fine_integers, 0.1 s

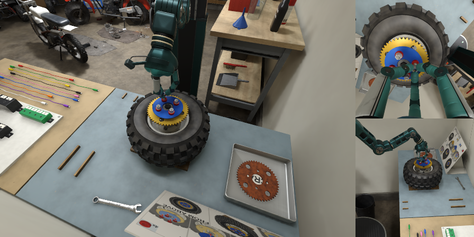R 597 38 237, -1 0 -100, -99 11 1, 8, tips 0 -12 152, 11 6 152, -11 6 152. Base. Camera 1009 177 615, -62 -13 -77, -22 98 1
59730,3751,23674,20865,-23406,-39,820,0,-1203,15207,1089,629,15211,-1091,630,15206,0,0,0

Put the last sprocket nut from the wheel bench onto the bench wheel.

59730,3762,22924,20243,-24060,-69,0,0,-439,14833,57,68,14659,-62,71,14655,1,0,-1
